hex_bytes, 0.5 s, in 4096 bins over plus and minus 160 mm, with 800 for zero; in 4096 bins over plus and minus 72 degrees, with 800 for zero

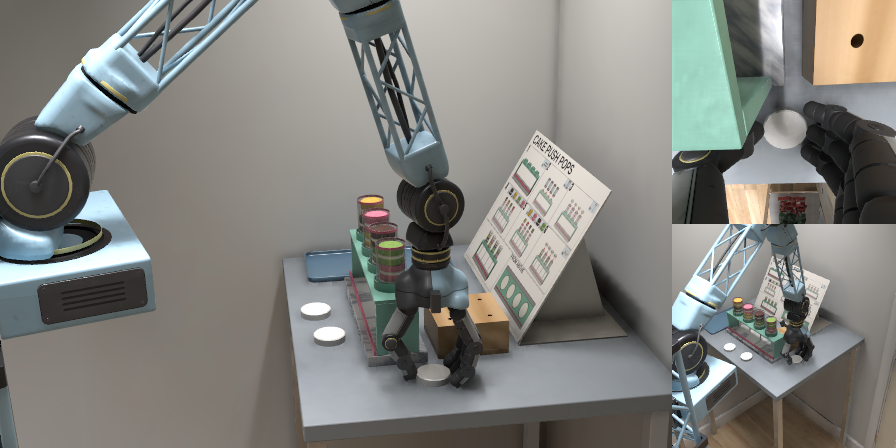R 122 737 1413, 0 100 0, 100 0 2, 51, tips 0 -37 175, 30 31 177, 0 38 178, -30 34 178. Base. Camera 761, -1 33 94, 100 4 0

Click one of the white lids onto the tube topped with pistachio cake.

81C7E63EB800800800C378007ED8098008008008007D78018007EE80B800800800
